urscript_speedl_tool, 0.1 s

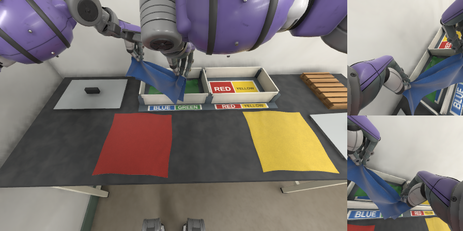R 15 273 372, 4 99 9, 39 -10 91, 0, tips 17 44 123, 22 52 126, 6 49 124, -13 47 122. L -126 273 466, 5 99 10, -51 11 -85, 0, tips 17 -35 124, 21 -50 126, 4 -46 125, -13 -47 122. Base. Head 0 54. Camera 471, 0 81 58, 100 0 0

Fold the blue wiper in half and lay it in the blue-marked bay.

speedl(in_tool([-0.026, 0.064, 0.006, 0.04, 0.05, -0.37]), a=5) # right
rq_move(255) # right
set_thumb([0.000, 0.000, 0.000]) # right
set_index([0.000, 0.000, 0.000]) # right
set_middle([0.000, 0.000, 0.000]) # right
set_ring([0.000, 0.000, 0.000]) # right
speedl(in_tool([0.019, 0.000, 0.001, -0.01, -0.03, -0.28]), a=5) # left
rq_move(255) # left
set_thumb([0.000, 0.000, 0.000]) # left
set_index([0.000, 0.000, 0.000]) # left
set_middle([0.000, 0.000, 0.000]) # left
set_ring([0.000, 0.000, 0.000]) # left
set_base([0.000, 0.000, 0.00])
set_head([0.00, 0.00])
